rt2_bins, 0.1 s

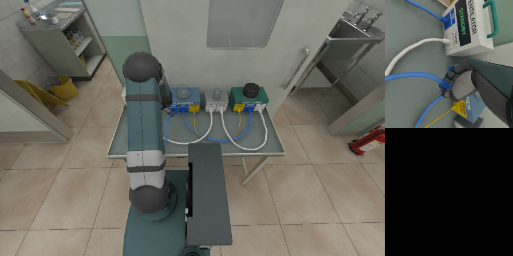R 77 -547 141, -40 5 -92, 56 -78 -28, 16, tips 15 29 124, 24 60 125, 7 60 125. Base. Head -90 54. Camera -60 100 885, 0 -58 -81, -100 0 0

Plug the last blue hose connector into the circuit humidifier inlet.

0 129 126 127 133 133 140 253 128 128 128 128 128 128 128 128 128 128 128 128 128 128
